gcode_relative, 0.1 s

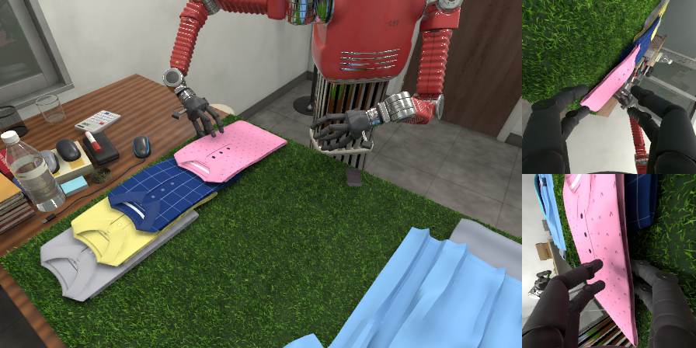R 212 -555 43, 63 53 -57, -43 -36 -82, 27, tips 18 -16 147, 18 28 147, -18 37 146, -18 -14 147. L 373 -230 112, -17 -87 -46, 30 -49 82, 60, tips 18 38 147, 18 -38 147, -18 -38 147, -18 38 147. Camera 1157 -512 692, -74 9 -67, 13 99 0

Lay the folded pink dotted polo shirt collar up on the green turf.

T1 G91 G1 X-1.7 Y-0.7 Z0.8 A0.5 B-0.6 C0.0 S22.2
T1 M100 (thumb) 0.0 1.5 0.0
T1 M100 (ring) 0.0 1.7 0.0
T2 G91 G1 X0.0 Y0.0 Z0.0 A0.0 B0.0 C0.0 S60.6
